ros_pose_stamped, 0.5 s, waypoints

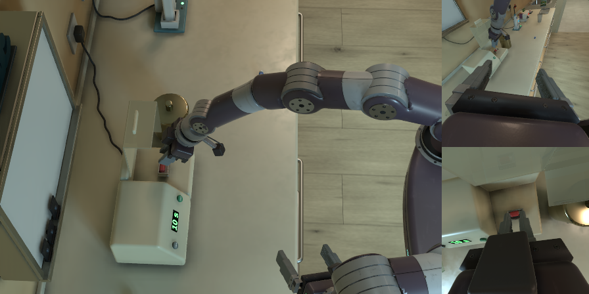R 702 -266 120, 50 -2 -87, -1 -100 2, 20. L 365 64 295, 40 -85 -33, -90 -30 -32, 94. Camera 455 665 1721, 6 -51 -86, -100 -6 -3
right_pose: {position: {x: 0.7023, y: -0.2662, z: 0.1202}, orientation: {x: 0.966, y: -0.003, z: 0.256, w: 0.011}}
right_gripper: {position: 0.0196}
left_pose: {position: {x: 0.3651, y: 0.0638, z: 0.2950}, orientation: {x: 0.606, y: -0.547, z: 0.533, w: 0.221}}
left_gripper: {position: 0.0940}

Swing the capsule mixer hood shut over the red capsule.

right_pose: {position: {x: 0.6785, y: -0.2646, z: 0.2358}, orientation: {x: 0.944, y: -0.013, z: 0.328, w: 0.036}}
right_gripper: {position: 0.0004}
left_pose: {position: {x: 0.3635, y: 0.0643, z: 0.2955}, orientation: {x: 0.606, y: -0.547, z: 0.534, w: 0.220}}
